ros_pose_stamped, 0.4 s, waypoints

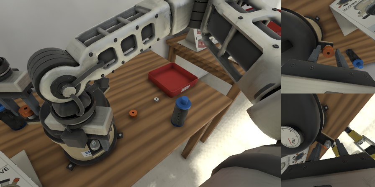R 299 -14 183, 0 0 -100, -58 -81 0, 48. L 480 126 197, 0 0 -100, 46 89 0, 48. Base. Camera 111 -39 507, 62 -34 -70, -48 -88 0
right_pose: {position: {x: 0.2991, y: -0.0136, z: 0.1827}, orientation: {x: 0.952, y: -0.305, z: -0.001, w: 0.001}}
right_gripper: {position: 0.0476}
left_pose: {position: {x: 0.4803, y: 0.1255, z: 0.1973}, orientation: {x: -0.239, y: -0.971, z: -0.001, w: 0.002}}
left_gripper: {position: 0.0476}
base: {forward: 0.0000, left: 0.0000, turn_left: 0.000}

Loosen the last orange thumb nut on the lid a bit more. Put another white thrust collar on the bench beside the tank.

right_pose: {position: {x: 0.2991, y: -0.0136, z: 0.1826}, orientation: {x: 0.952, y: -0.305, z: -0.001, w: 0.001}}
right_gripper: {position: 0.0002}
left_pose: {position: {x: 0.4802, y: 0.1253, z: 0.1972}, orientation: {x: -0.240, y: -0.971, z: -0.001, w: 0.002}}
left_gripper: {position: 0.0242}
base: {forward: 0.0001, left: 0.0000, turn_left: 0.000}
